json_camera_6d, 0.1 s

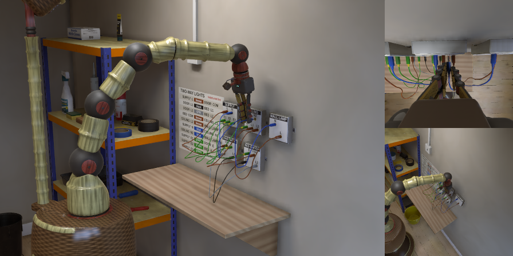R 230 -41 2157, 16 92 34, 59 19 -79, 10. Base. Camera 854, 0 -97 -24
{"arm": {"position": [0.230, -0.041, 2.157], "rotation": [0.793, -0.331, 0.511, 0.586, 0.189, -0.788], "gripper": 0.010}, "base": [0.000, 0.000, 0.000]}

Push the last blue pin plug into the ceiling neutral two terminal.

{"arm": {"position": [0.235, -0.040, 2.161], "rotation": [0.793, -0.331, 0.511, 0.587, 0.189, -0.788], "gripper": 0.000}, "base": [0.000, 0.000, 0.000]}
